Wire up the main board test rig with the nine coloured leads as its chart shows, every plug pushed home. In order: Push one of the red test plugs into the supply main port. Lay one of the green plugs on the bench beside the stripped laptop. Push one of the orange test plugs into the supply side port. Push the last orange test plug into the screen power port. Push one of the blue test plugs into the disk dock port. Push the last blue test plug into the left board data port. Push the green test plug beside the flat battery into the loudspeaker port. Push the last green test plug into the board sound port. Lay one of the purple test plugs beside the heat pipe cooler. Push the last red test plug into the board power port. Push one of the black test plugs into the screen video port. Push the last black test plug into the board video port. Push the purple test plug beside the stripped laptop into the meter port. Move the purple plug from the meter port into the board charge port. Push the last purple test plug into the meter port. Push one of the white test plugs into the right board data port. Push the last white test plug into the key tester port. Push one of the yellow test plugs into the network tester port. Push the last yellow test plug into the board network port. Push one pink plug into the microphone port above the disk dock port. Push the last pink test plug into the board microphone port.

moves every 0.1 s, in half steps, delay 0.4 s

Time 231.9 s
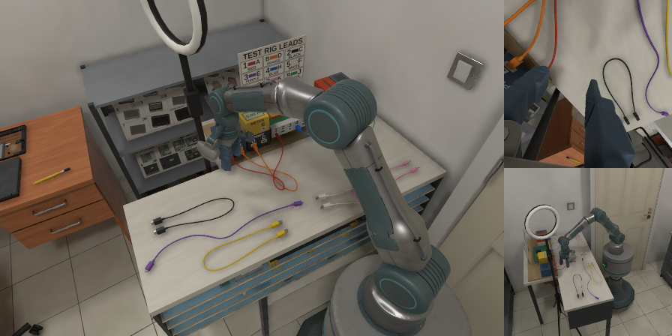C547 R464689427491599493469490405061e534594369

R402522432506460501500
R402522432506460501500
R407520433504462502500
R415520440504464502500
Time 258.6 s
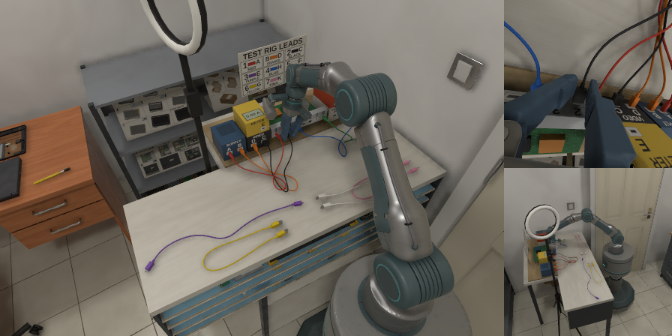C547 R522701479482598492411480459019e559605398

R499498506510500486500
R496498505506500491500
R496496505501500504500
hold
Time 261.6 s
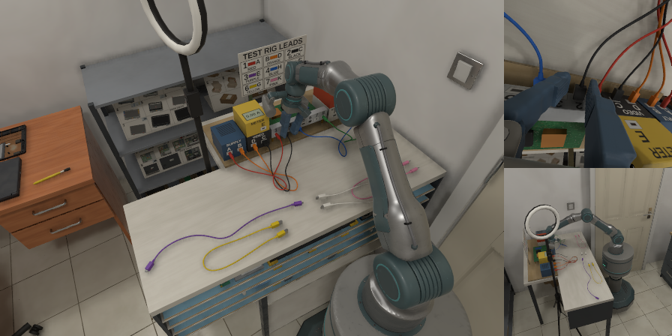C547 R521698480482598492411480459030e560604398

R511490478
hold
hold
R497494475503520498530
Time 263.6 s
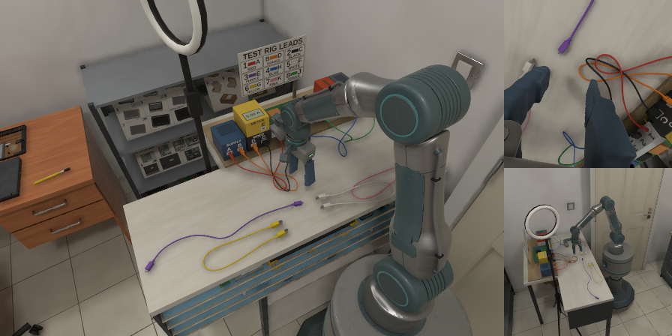C547 R525696423502600506448496585060e564576353

R502502492
hold
hold
hold
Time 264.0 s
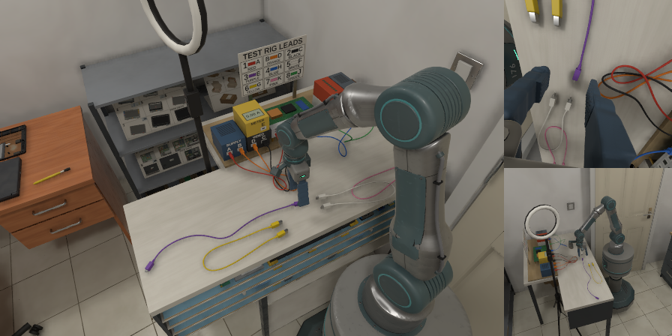C547 R525701413505600502477499597060e563576351

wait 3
R498516497498504501460
R494534492498508501460
R493538493498508501460
R493532493498504501460
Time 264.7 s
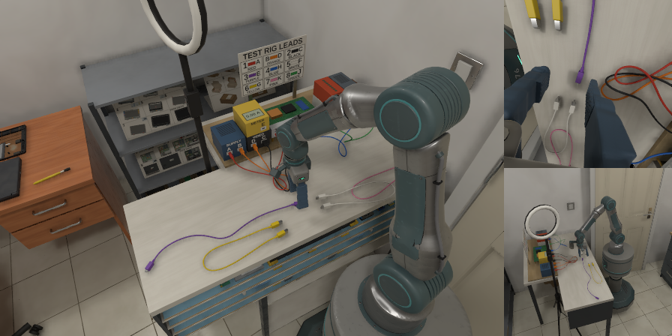C547 R525701413505600502477499597060e563576351

R497526495498502501472
R499524496
R502520499
R502516499
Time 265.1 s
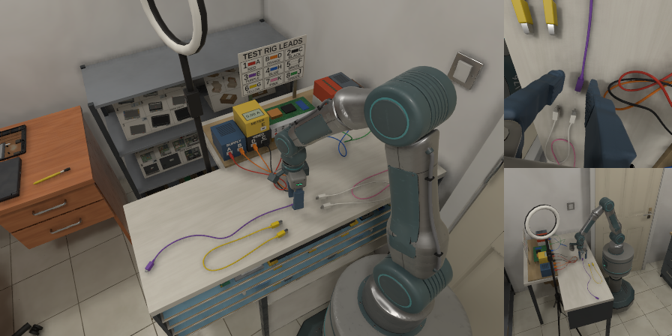C547 R523709412504600500482501598020e560578356

R502506499507500503500
R502502499514500503500
R501502494517500503500
R500502490518500505500
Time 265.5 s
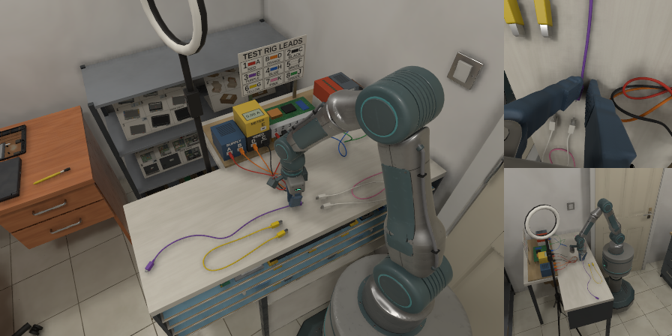C547 R523713411504600499482502598010e558579359

R503504486515500504500
R504506485514500503500
R503508491521500502500
R503508493529500504500
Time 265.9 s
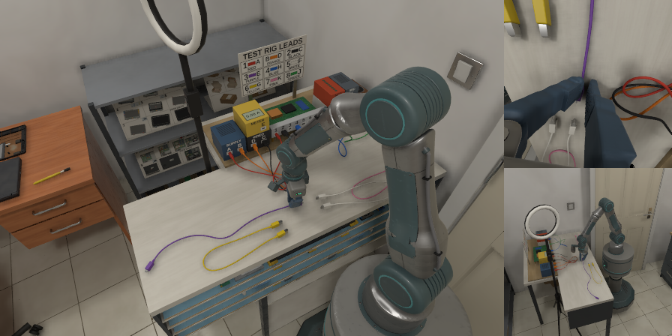C547 R523713411502599510482491598009e560577354

R501514487521498505500
R501518484
R502514489
R503510491497502499500
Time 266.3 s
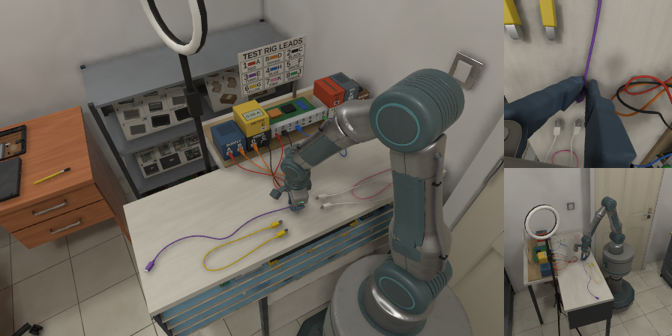C547 R524713409500597526483475595010e562576348

hold
hold
R504510492497498499494
R504510492497498499494
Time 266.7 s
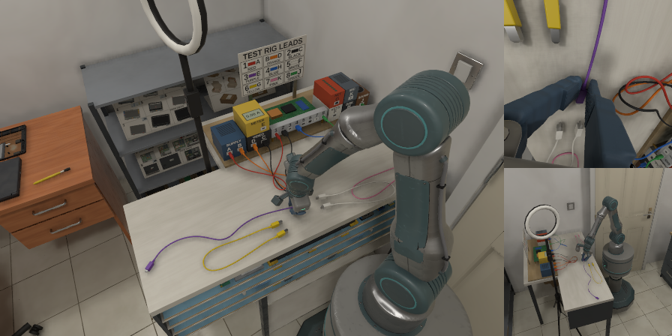C547 R524714408499596529483471594012e562575347

R503510493497500499494
hold
hold
R503502493
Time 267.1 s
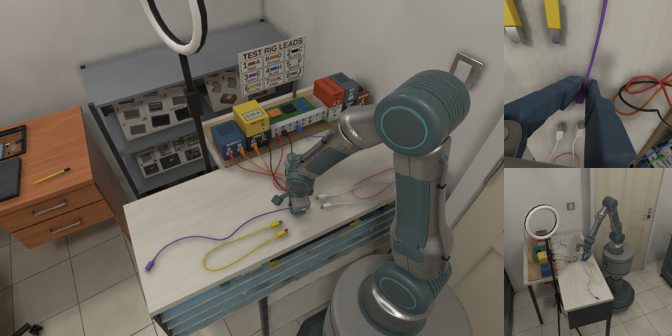C547 R524714408498596529483471594012e562575347

R503492493
R503474493499500498500
R502456499
R502454499
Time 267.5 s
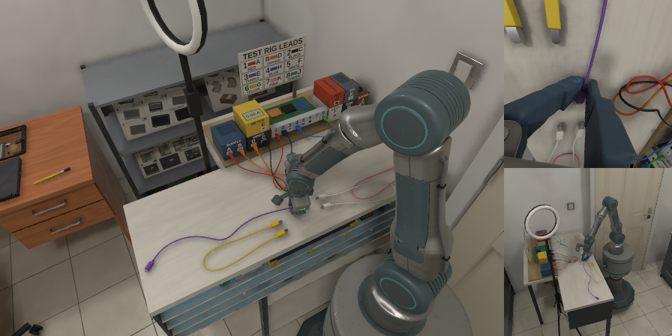C547 R524714408498596528483472595011e562575347

R503462501
R501476502
R500490500
hold
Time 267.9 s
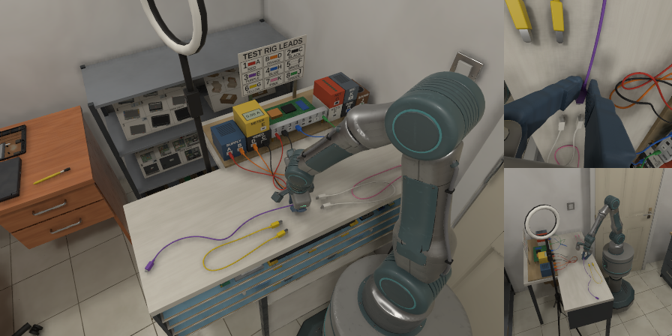C547 R524707407499596528483473595011e566574342

hold
R504476509500484500500
R508454522502466499500
R510432532500450500500
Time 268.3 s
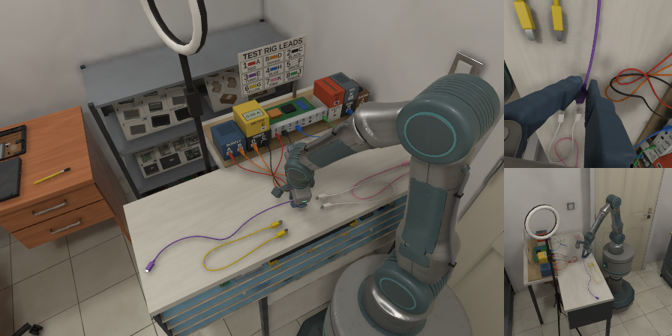C547 R524705407499596527483473595011e568573341

R509424538500440500500
R505424545502436499500
R500434549502434499500
R493448553501434497500
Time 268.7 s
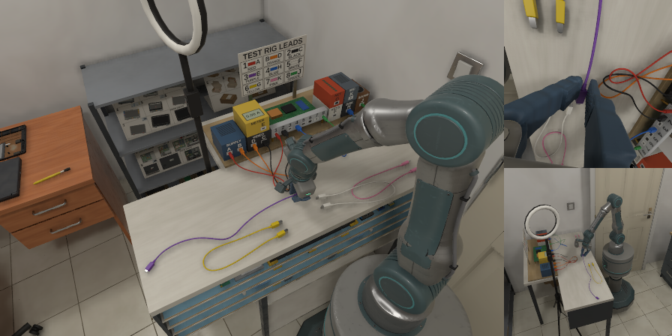C547 R525696411493596527463473589011e573572337

R488460560499432498500
R483470563500432500500
R479476565501434502500
R478480566501434502500
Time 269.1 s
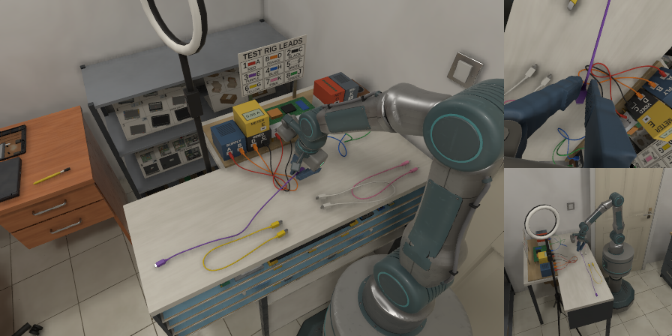C547 R525683420483596522430473566011e576572335

R474484569500434500500
R471484571501434502500
R468488570501436504500
R466514567501440509500
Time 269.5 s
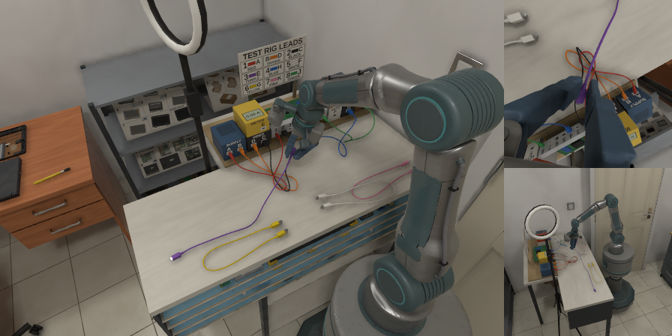C547 R520677436474596509406473519011e571575350

R465544565500446510500
R467556562500462507500
R471552556501480504500
R477538545
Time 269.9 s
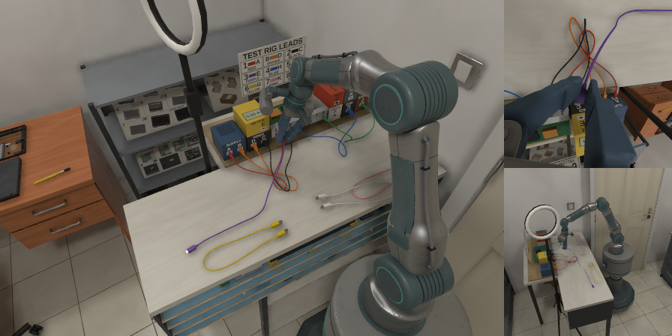C547 R513676451470595496408470474011e564582369

R484524533501498502500
R491510516
hold
hold
